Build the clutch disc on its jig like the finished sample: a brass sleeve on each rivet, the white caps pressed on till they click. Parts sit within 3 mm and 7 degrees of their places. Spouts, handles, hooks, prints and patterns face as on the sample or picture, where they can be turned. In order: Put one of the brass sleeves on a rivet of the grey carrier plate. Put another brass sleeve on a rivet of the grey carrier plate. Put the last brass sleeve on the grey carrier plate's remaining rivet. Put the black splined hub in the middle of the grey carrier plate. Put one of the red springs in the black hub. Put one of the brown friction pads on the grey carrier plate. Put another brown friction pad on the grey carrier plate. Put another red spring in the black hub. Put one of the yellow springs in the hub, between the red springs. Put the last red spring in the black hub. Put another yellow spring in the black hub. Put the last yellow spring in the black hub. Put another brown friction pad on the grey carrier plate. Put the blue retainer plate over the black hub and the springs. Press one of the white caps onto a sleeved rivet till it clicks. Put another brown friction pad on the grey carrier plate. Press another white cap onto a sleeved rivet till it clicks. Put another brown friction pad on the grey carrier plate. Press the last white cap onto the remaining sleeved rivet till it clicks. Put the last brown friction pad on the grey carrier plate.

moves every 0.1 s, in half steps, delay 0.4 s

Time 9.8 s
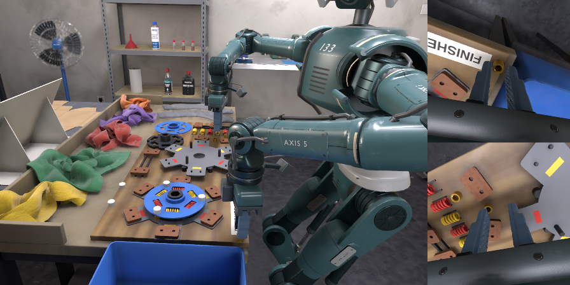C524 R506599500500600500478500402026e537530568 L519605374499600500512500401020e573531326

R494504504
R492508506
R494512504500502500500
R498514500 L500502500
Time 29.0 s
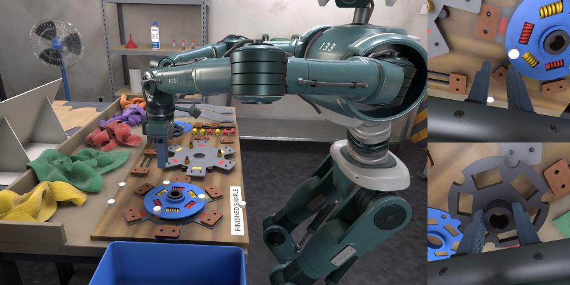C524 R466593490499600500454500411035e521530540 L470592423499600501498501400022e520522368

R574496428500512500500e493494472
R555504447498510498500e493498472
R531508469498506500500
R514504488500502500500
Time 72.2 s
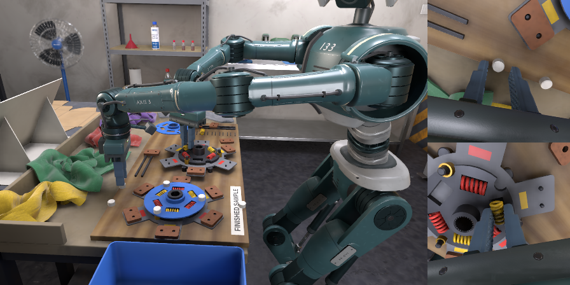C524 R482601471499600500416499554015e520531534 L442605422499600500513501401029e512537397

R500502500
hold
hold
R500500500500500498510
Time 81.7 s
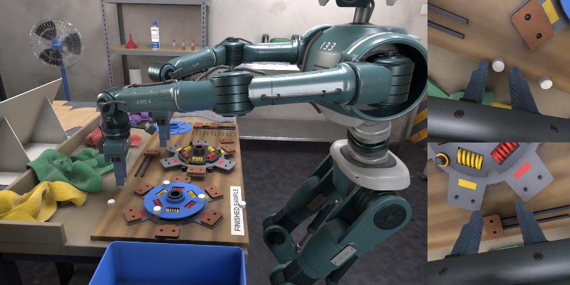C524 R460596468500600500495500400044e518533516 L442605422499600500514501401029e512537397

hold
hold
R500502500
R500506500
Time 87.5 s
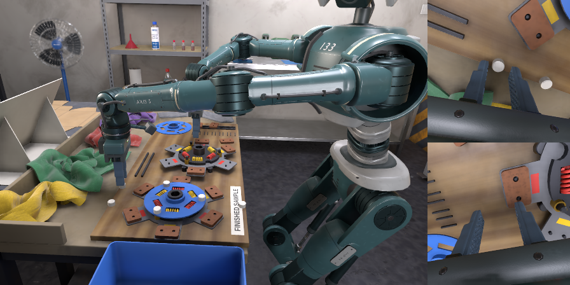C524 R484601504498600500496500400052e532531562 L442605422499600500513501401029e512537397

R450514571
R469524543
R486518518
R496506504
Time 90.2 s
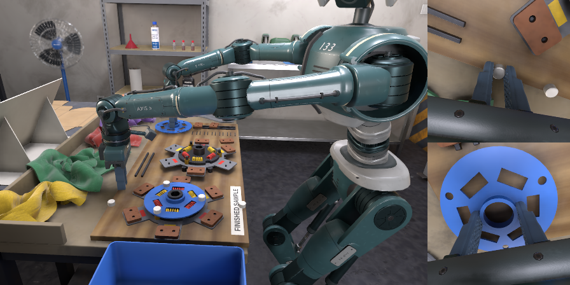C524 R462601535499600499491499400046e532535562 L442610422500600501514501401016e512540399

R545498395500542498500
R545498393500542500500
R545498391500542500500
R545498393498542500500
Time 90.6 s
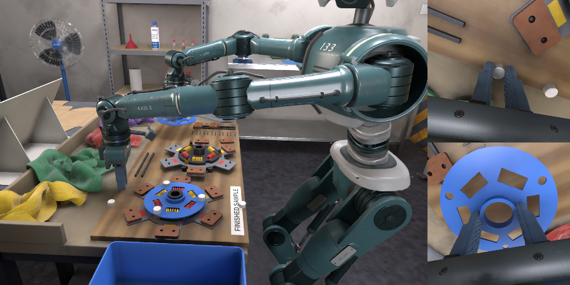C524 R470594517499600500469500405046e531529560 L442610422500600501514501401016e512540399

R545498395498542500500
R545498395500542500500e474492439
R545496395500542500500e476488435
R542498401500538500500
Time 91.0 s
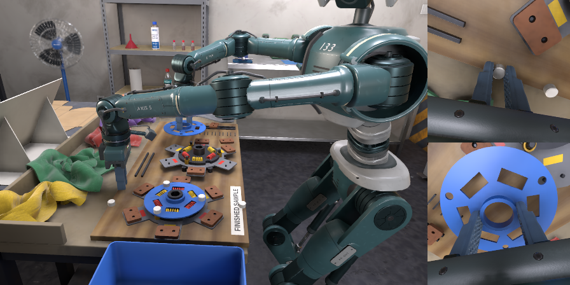C524 R480594493499600501440500420046e526528551 L442610422500600501514501401016e512540399

R530504429500528500500
R519506458500518500500
R508504484
R502500496498502500500
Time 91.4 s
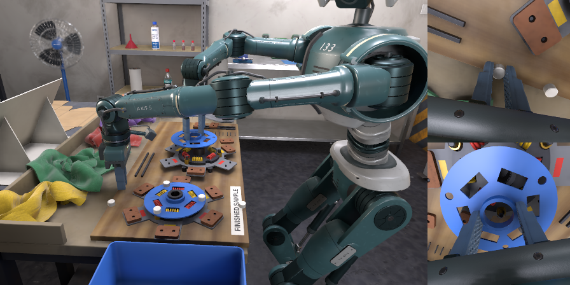C524 R489594470500600501419500442046e520527537 L442610422500600501514501401016e512540399

hold
hold
hold
R500500502
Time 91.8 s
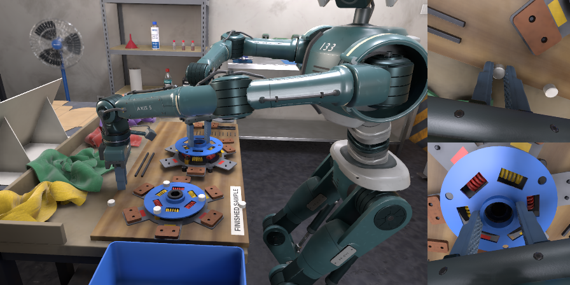C524 R492595464500600500414500449046e519528533 L442610422500600501514501401016e512540399

R500502502
R500506500
R500506500
R500506500
R500508500
R500508500
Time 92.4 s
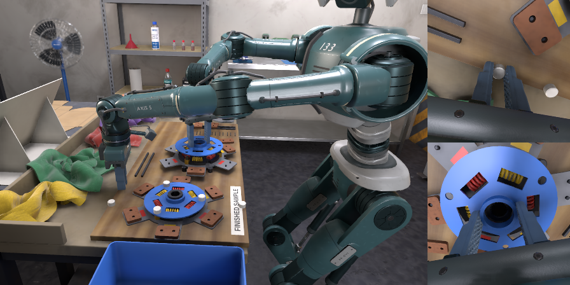C524 R492596464500600500414500449046e519528533 L442610422500600501514501401016e512540399

R500506500
R500506500
R502508500
R500508500
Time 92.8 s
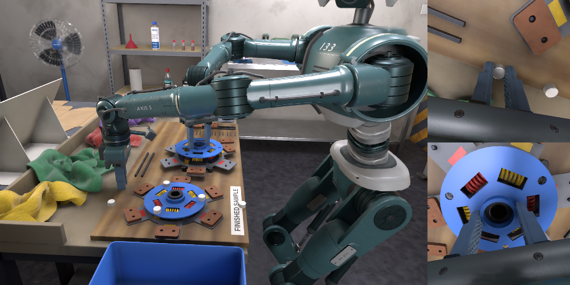C524 R492598464500600500414500449046e519529533 L442610422500600501514501401016e512540399

R500506498
hold
hold
hold
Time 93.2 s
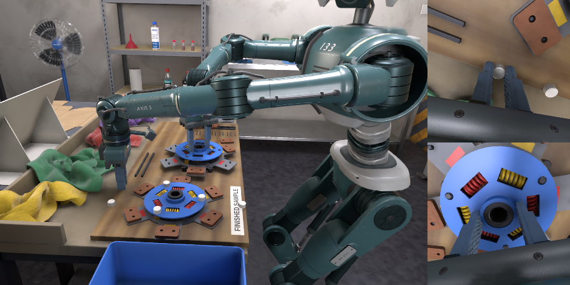C524 R492600464500600500414500449046e519530533 L442610422500600501514501401016e512540399

R500500500500502500510
R500500500500502500508
hold
hold
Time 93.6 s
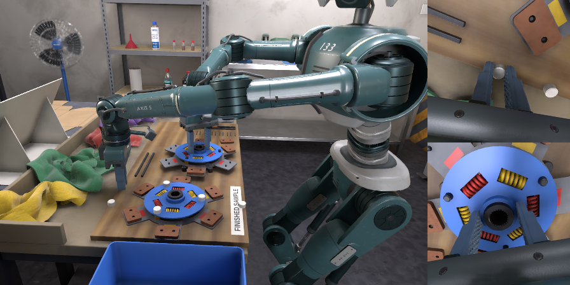C524 R492601464500600500414500449046e519531532 L442610422500600501514501401016e512540399

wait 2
R500480502
R502462504
R512470520500504500500
R525490541500512500507 L502496502
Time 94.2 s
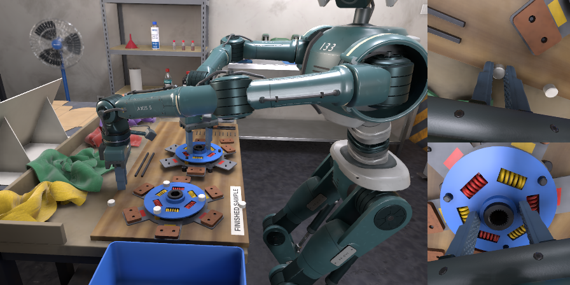C524 R492601464500600500414500449054e519531532 L442610422500600501514501401016e512540399

R538498567500518500500 L512474510
R550500585500522500500 L528450519
R552500585500522500500 L553448535
R548500581500522500500 L575456550500500500500
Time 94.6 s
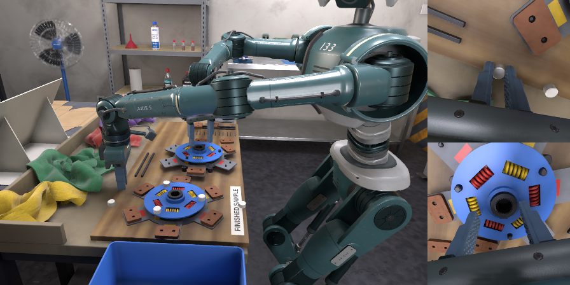C524 R495595469499600500412499453057e521527538 L442609422500600501514501401016e512540399

R548502581500522498500 L592470562
R550506585500522498500e556494577 L602488569e507472474
R544528571502520500500 L606498573e504476490
R529556545502512500500 L604500569
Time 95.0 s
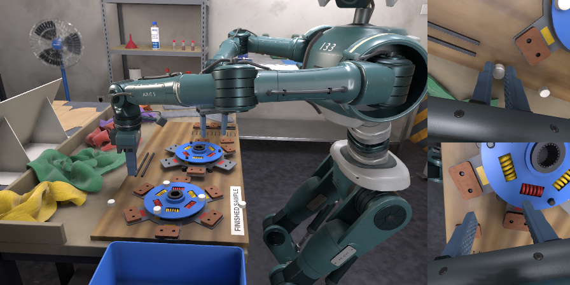C524 R507595489499600499404499470061e529526557 L456598432499600501513501401016e513531386

R515556524500506498500 L583504556
L553504537500500500500
R500504500 L527504521
L508502508
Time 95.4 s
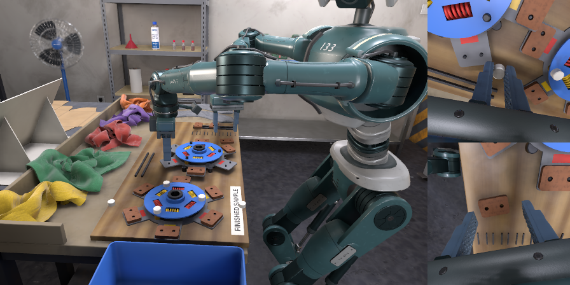C524 R515602502499600500402499482061e539529571 L476597445499600501513501401016e514526383

L502502502
hold
hold
hold
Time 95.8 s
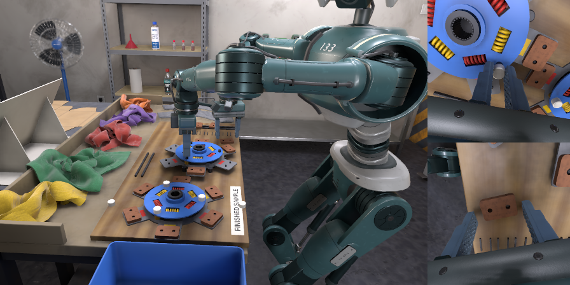C524 R515605503499600500401499483061e540530571 L484598450499600500514501401016e514525384

L500502500
L500506500
L500510500
L500510500
L500508500
L500510500
L500512500
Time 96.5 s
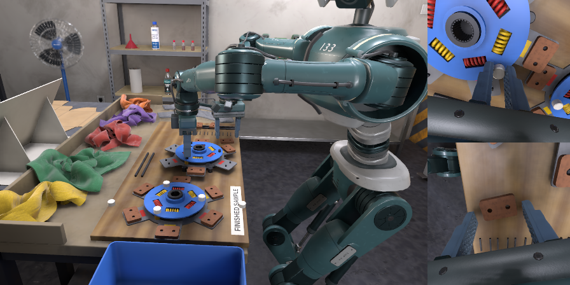C524 R515605503499600500401499483061e540530571 L484599450499600501514501401016e514526384

L502514500
L502518500500500498500
L502518500
hold
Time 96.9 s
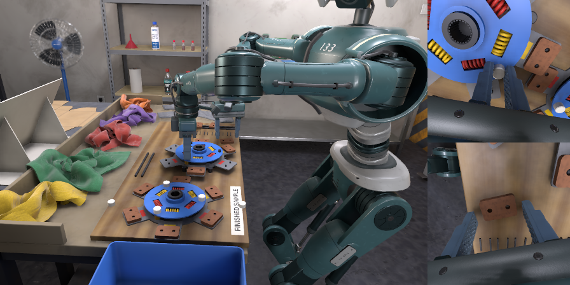C524 R515605503499600500402499483061e540530571 L484601450499600500514501401016e514527384

hold
L502510500
L502504500
L502502500
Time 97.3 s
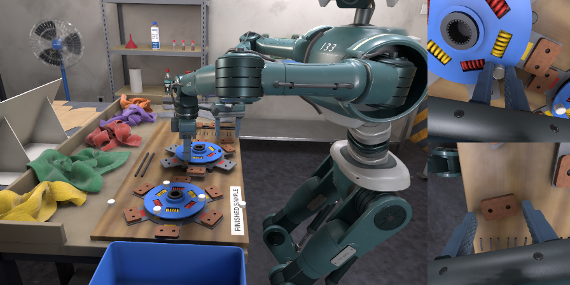C524 R515605503499600500402499483061e540530571 L484601450499600501514501401016e514527384

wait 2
R500510500
R500520500
R500522500
R500516502
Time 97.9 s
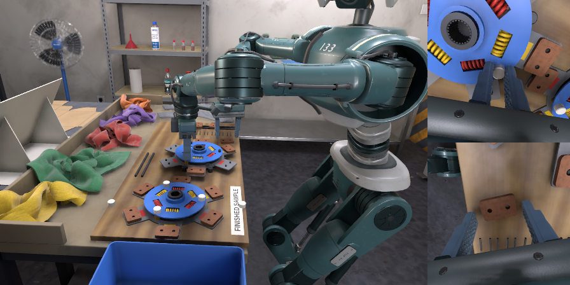C524 R515605503499600500402499483061e540530571 L484601450500600501514501401016e514527384

R500508502
hold
hold
R502500500500500502476 L502502500500500500510
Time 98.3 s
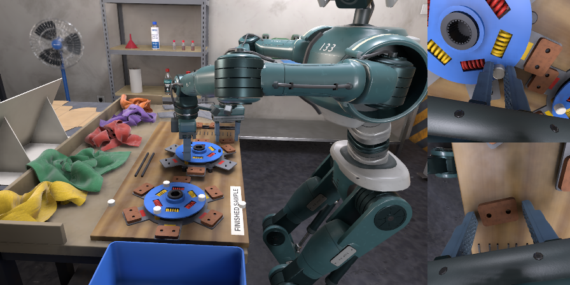C524 R515609503499600500401499483061e540532571 L484601450500600501514501401016e514527384

L502502500500500500508
hold
hold
hold
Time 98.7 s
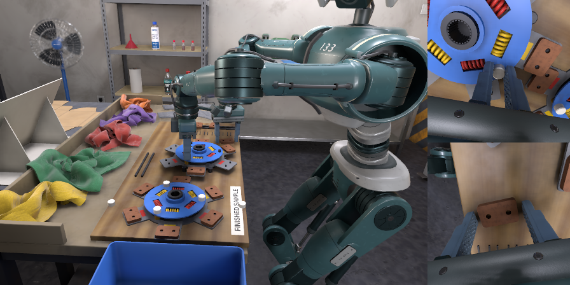C524 R515609503499600500402499483060e540532571 L484601450499600501514501401017e514527384

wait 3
L498484500
R500496496 L496472498
R500474486500494500500 L484478480e504482490
R499450470502486500500 L465488459500500500505
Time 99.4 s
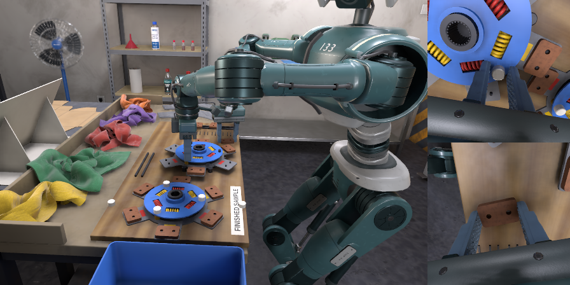C524 R515609503498600500402498483048e540532571 L484601450500600501514501401024e514528384

R496442438502472500500 L442496433
R498448410500460498500 L428500418
R497468398500454498500e442480411 L420502408
R499490396500452500500 L420500408
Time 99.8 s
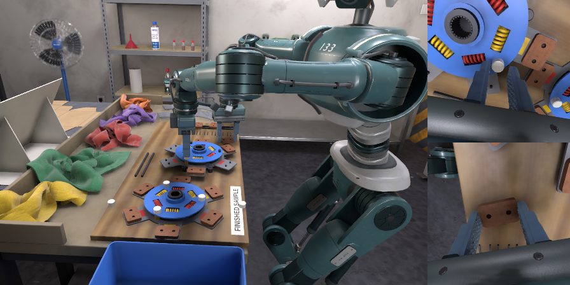C524 R515604500498600500403498478048e538530569 L480596446499600501514501401024e515525381

R499500396498452502500 L422500410
R499502396498454500500 L422504410
R497500400500456500500 L424514414498500500500
R498498408500458500500 L430530422
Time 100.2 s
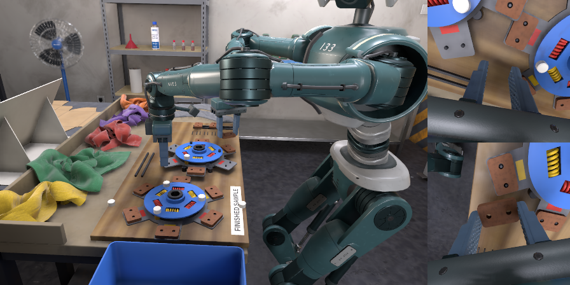C524 R515596478499600501416500446048e525526550 L463596426500600501514501401029e516527376

R500498430498468500500 L447538441
R501502454498480500500 L465540463
R499520480498490500500 L482524484
R500540494 L494508498
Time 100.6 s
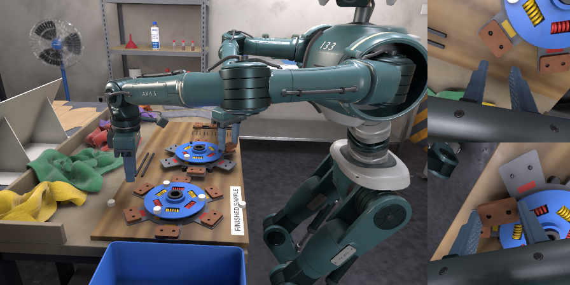C524 R514596458499600501436500423048e519528529 L448599409500600501514501401029e515533380

R500532502
R500512500
L500500500
hold
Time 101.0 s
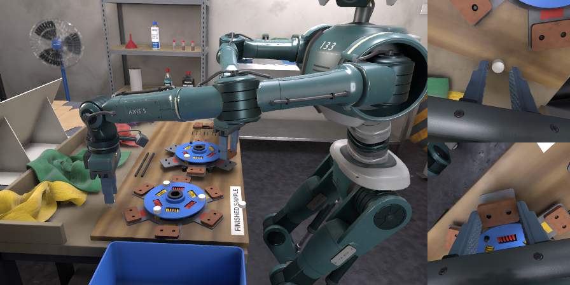C524 R514600450500600500447499415048e518531523 L441605402500600501514501401029e514537386

R500500502
hold
R500502502
R500506500
R500508500
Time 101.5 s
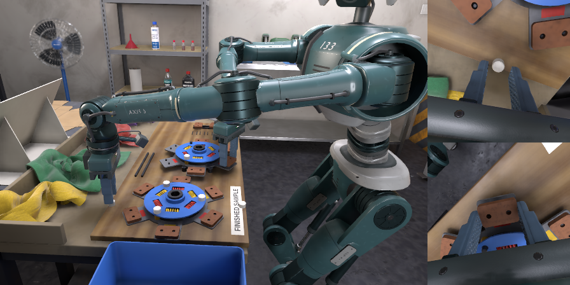C524 R514603450499600499447499415048e518532523 L441605402500600501514501401029e514537386

R500508500
R500508500498500500500
R500506500
hold
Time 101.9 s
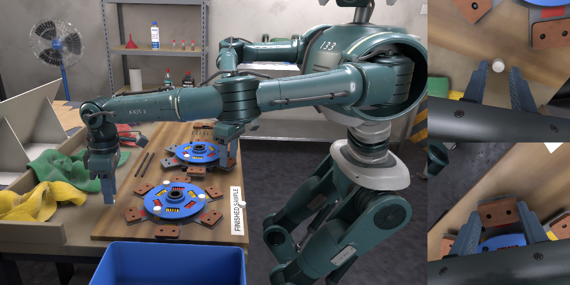C524 R514604450499600500447499415048e518533523 L441605402500600501514501401029e514537386

hold
L500512500
L500520502
L500520502502500500500
L500514500
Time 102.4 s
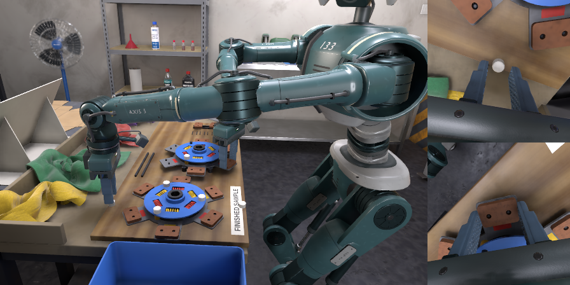C524 R514605450499600499447499415048e518533524 L441605402500600501514501401029e514537386

L500508500
hold
hold
R500502500500500500510 L500500498500500500471
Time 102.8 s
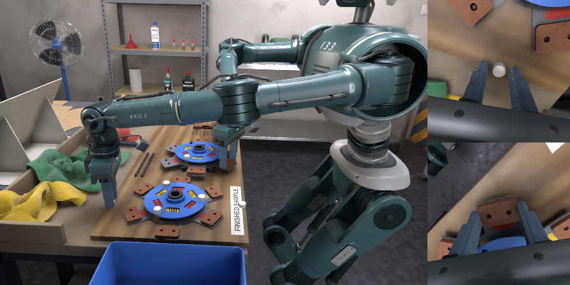C524 R514605450499600499447499415048e518533524 L441609402500600501514501401029e514540387

R500502500500500500508
hold
hold
hold
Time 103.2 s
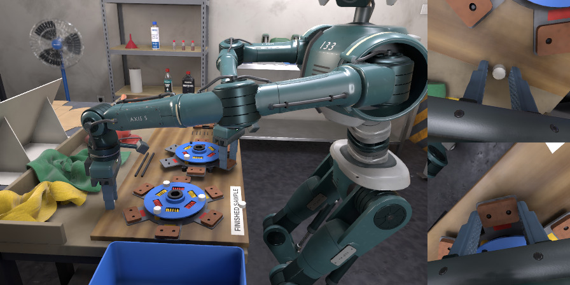C524 R514605450499600499447499415049e518533524 L441610402499600501514502401027e514540387

hold
R500476502
R498454510500498500500 L500496502
R495460538500496500500 L508474514
R492478570500492500505 L517450532e503460470
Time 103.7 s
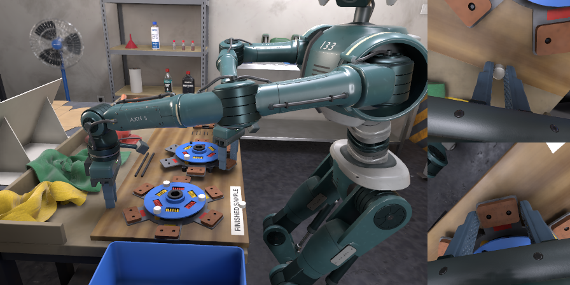C524 R514605450499600499447499415056e518533524 L441610402500600502514502401016e514540387

R488490594500488500500e520484586 L534444561e505452470
R485496608502488500500e528484595 L550450589e503460478
R485500614502488500500e539490601 L559470601e502470494
R487502614500486500500 L559492605e498480512
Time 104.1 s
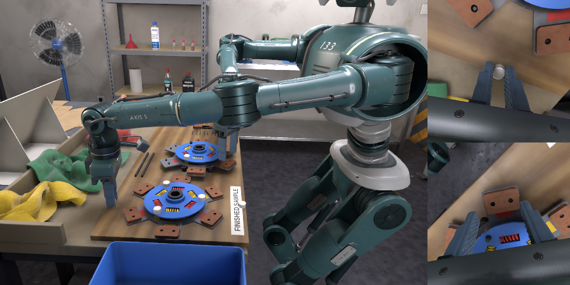C524 R513597458499600499450498414061e519529533 L443604405499600501514502401016e514535384

R485500612500486500500 L559502607
R485500612502486500500 L561500607
R485500614502486500500 L561498605500500500500
R485500614502488498500 L559500605
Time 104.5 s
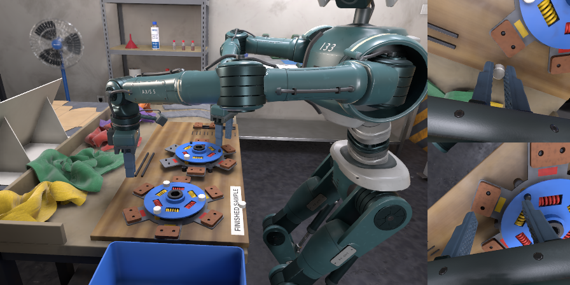C524 R511597480499600499457499410061e528527555 L454597424499600501514501401016e514528382

R485500612502488498500 L559500607e491496558
R485500610502486500500 L559500605e494494564
R485500610502486502500 L557500603e496498570
R487506602500488500500 L554502597e500502568
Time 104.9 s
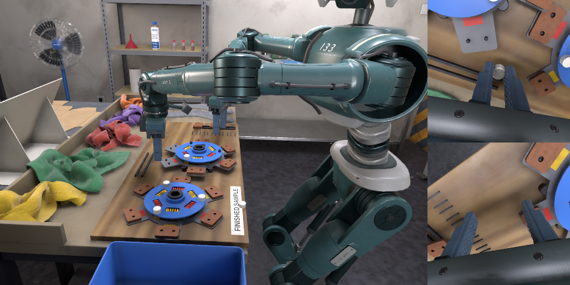C524 R507597509499600499468499405061e543527574 L469597450499600501514501401016e513528391

R488532576500490500500 L540502571e501500554
R493554544 L521502539
R499540520502498500500 L508504518
R500514506
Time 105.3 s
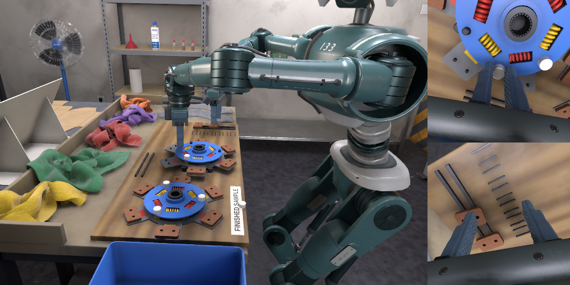C524 R504597530499600500477499403061e558528584 L480597470500600500514500401016e512527406

hold
hold
hold
L500502498
